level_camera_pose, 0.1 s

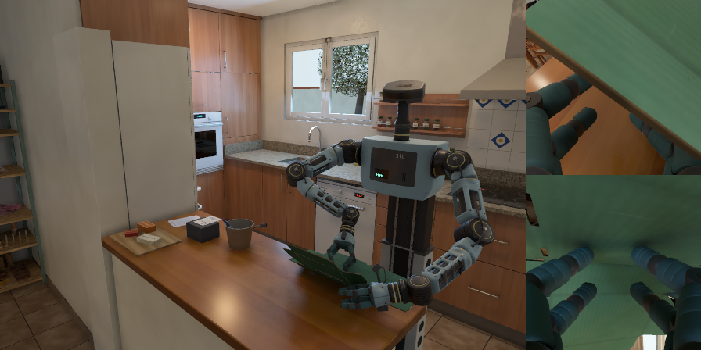R 292 657 1254, -33 64 -70, 90 0 -43, 30, tips 18 -23 131, 19 23 130, -19 23 132, -19 -23 132. L 250 627 984, -95 24 21, 28 33 90, 30, tips 18 23 132, 19 -24 131, -19 -23 131, -19 23 131. Base. Camera 1627, 0 23 97, 100 1 0
R573664563467564430590500457030t500500500i500500500m500500500r500500500 L563657496405524521528533590030t500500500i500500500m500500500r500500500 B500500500

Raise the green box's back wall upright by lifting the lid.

R573666564467564431590500457030t501500500i500501502r500501499 Lt500499499i500499500
